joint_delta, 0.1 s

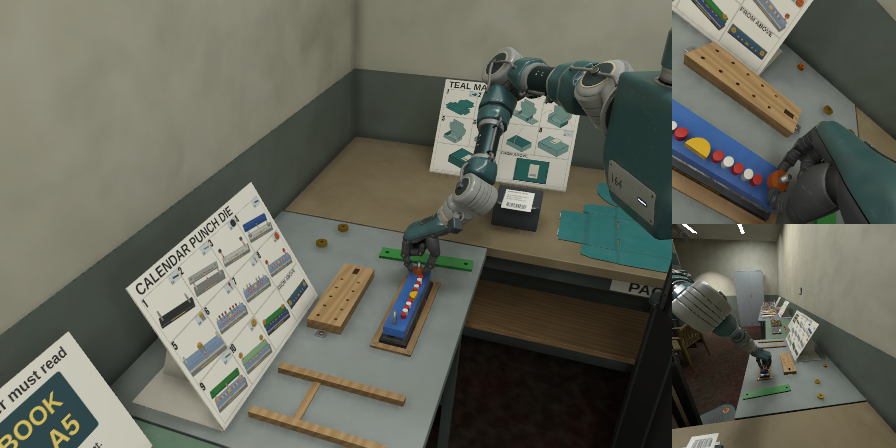R joints 49 80 -101 129 5 -64 112, 351 -310 860, 1 1 -100, 88 -47 0, 9, tips 15 29 124, 15 64 125, 7 44 66, -10 42 59, -22 40 54. Torso joints 793. Base. Camera 676 831 1632, -10 -87 -49, -99 12 0

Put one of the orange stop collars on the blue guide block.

R504500496500500500500491t501505499i500496499m500500500r500500500l500500500
